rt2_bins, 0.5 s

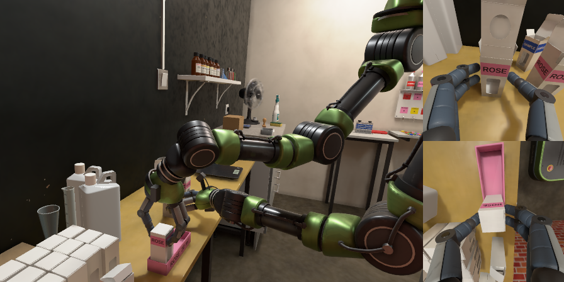R 600 218 86, 4 -1 -100, -100 0 -4, 34, tips 0 -26 145, 12 25 146, -12 25 146. L 682 -6 51, 97 3 -26, 3 -100 0, 46, tips 0 32 145, 12 -31 147, -12 -31 147. Base. Camera 347 675 422, 30 -93 -21, -95 -31 5

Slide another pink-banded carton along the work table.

0 128 128 128 128 128 128 176 128 121 129 128 134 129 128 134 129 128 128 128 128 128 128 188 128 122 128 128 133 128 128 134 128 128 128 128
